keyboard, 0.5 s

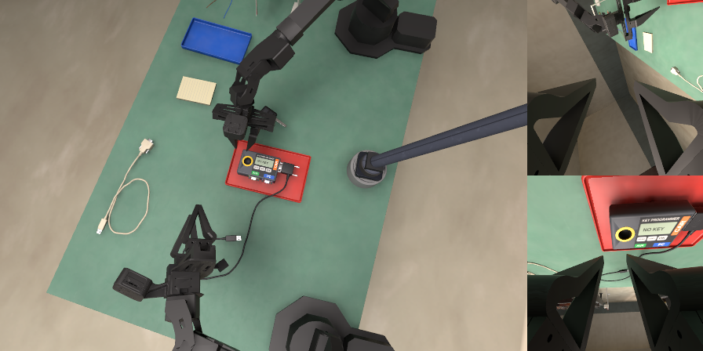R -60 806 277, -12 83 -54, 97 -1 -23, 26. L -127 579 69, -9 27 96, -44 85 -28, 44. Camera 903, 0 97 24, 100 0 0

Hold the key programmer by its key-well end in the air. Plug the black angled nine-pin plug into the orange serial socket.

R> d1 r30 w9 L> x1
